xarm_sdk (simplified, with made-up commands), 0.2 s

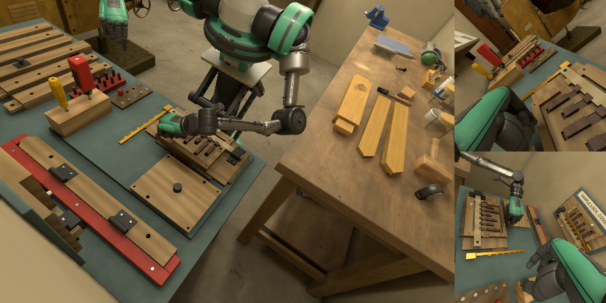R 417 -207 1069, 0 1 -100, 64 77 1, 9, tips 15 30 124, 16 64 126, 6 43 74, -10 40 66, -22 39 59. L 487 60 883, 1 -15 -99, 0 99 -15, 0, tips 21 -44 80, 18 -46 124, 6 -43 74, -10 -40 66, -23 -39 60. Base. Camera 907 410 1515, -61 -20 -77, -54 82 21
right.set_servo_cartesian([417.2, -207.4, 1069.4, 179.6, -0.4, 140.0])
right.set_gripper_position(76)
right.move_thumb(15.2, 29.8, 124.1)
right.move_index(15.8, 63.7, 125.8)
right.move_middle(5.8, 43.1, 74.3)
right.move_ring(-10.0, 39.9, 65.9)
right.move_little(-21.6, 38.6, 59.4)
left.set_servo_cartesian([486.6, 59.8, 883.4, -171.2, 0.4, -179.8])
left.set_gripper_position(0)
left.move_thumb(21.2, -43.9, 80.3)
left.move_index(17.6, -45.9, 123.8)
left.move_middle(6.3, -43.3, 74.0)
left.move_ring(-10.2, -39.9, 66.4)
left.move_little(-22.7, -39.1, 60.0)
base.move(0.0, 0.0, 0.0)

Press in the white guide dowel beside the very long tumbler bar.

right.set_servo_cartesian([417.9, -207.2, 1069.3, 179.7, -0.4, 140.0])
right.set_gripper_position(78)
right.move_thumb(15.9, 30.1, 124.0)
right.move_index(15.7, 63.7, 125.8)
right.move_middle(5.7, 43.2, 74.4)
right.move_ring(-10.0, 39.8, 65.9)
right.move_little(-21.3, 38.6, 59.4)
left.set_servo_cartesian([486.4, 60.6, 877.7, -171.6, 0.1, -179.8])
left.move_thumb(21.2, -44.4, 80.3)
left.move_index(17.4, -47.6, 124.0)
left.move_middle(6.1, -42.9, 74.6)
left.move_ring(-10.7, -39.9, 67.2)
left.move_little(-22.6, -39.1, 59.9)
base.move(0.0, 0.1, 0.0)
